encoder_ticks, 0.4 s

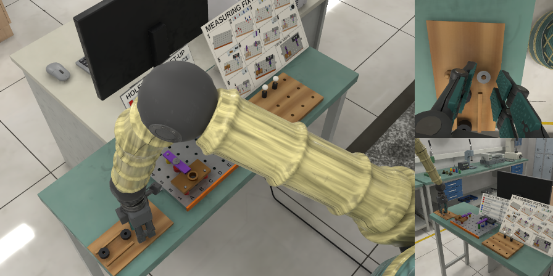R joints 124 -12 -5 105 30 -22 103, 711 -175 53, -1 0 -100, -83 56 0, 34. Torso joints 767. Camera 274 266 1212, 28 -54 -79, -91 -42 -3
3458,1911,1991,3241,2392,1797,3220,34,767

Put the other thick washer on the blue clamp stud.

3451,1914,1991,3237,2392,1801,3218,34,767
